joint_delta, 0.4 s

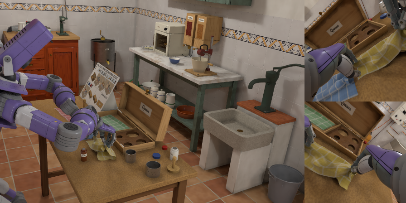R joints 98 58 -83 120 41 -70 68, 518 -186 78, 2 0 -100, 100 2 2, 0, tips 15 40 125, 21 51 126, 4 49 125, -13 47 122. L joints 103 23 -97 113 30 -88 97, 494 -10 47, 9 0 -100, -100 -2 -9, 31, tips 15 -24 125, 21 -70 125, 4 -70 125, -13 -71 121. Torso joints 412. Base. Camera -39 -1528 877, 48 80 -35, 87 -49 8

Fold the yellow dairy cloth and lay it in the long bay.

R500500500500499500501500t504535481i498480491m501491495r500500500 L496499502498509501497491t500490498i500504500m500502500r500504500
